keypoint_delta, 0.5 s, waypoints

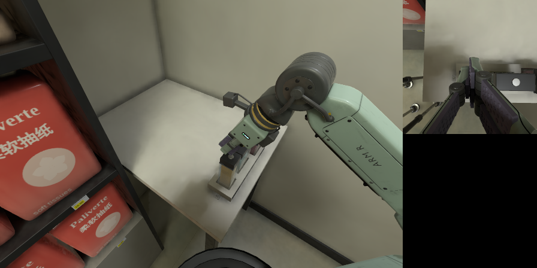R 67 355 311, -36 90 26, 58 0 81, 0. Base. Head 18 45. Camera 531, 0 70 71, 100 0 0

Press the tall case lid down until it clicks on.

R500507500 E500500
